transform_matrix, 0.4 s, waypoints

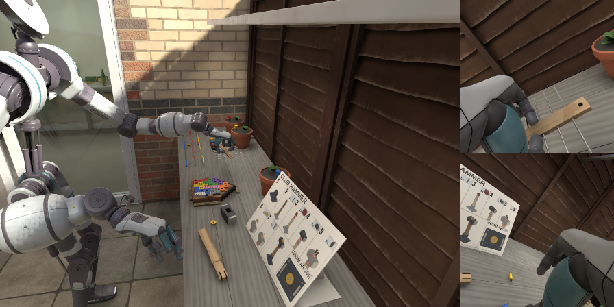R 518 -599 950, 38 -28 -88, 76 -46 47, 36, tips 22 19 153, 22 96 155, 8 54 93. L 849 215 896, 19 -1 -98, -97 -18 -19, 8, tips 24 -38 133, 27 -75 136, 9 -56 79. Base. Camera 570 -1225 1571, 19 89 -42, 98 -20 2
right matrix: 0.533 0.758 0.376 0.518 0.845 -0.456 -0.279 -0.599 -0.040 0.466 -0.884 0.950; gripper: 0.036; thumb: 0.022 0.019 0.153; index: 0.022 0.096 0.155; middle: 0.008 0.054 0.093
left matrix: 0.175 -0.966 0.191 0.849 -0.984 -0.180 -0.007 0.215 0.041 -0.187 -0.981 0.896; gripper: 0.008; thumb: 0.024 -0.038 0.133; index: 0.027 -0.075 0.136; middle: 0.009 -0.056 0.079
base: 0.000 0.000 0.000

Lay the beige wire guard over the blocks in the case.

right matrix: 0.533 0.759 0.374 0.518 0.845 -0.456 -0.279 -0.599 -0.041 0.465 -0.884 0.950
left matrix: 0.049 -0.990 0.136 0.758 -0.999 -0.051 -0.013 0.074 0.020 -0.135 -0.991 0.901; gripper: 0.000; thumb: 0.024 -0.042 0.131; index: 0.027 -0.071 0.134
